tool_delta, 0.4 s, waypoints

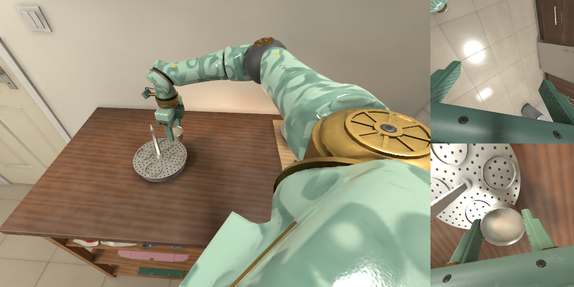R -145 482 527, 1 100 0, 24 0 97, 54. L -373 282 -64, -13 86 -50, -56 -48 -68, 110. Base. Head -53 46. Camera 610, 0 72 70, 100 0 0

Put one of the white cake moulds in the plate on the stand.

R551531467500500500494 L500500500 B500500500
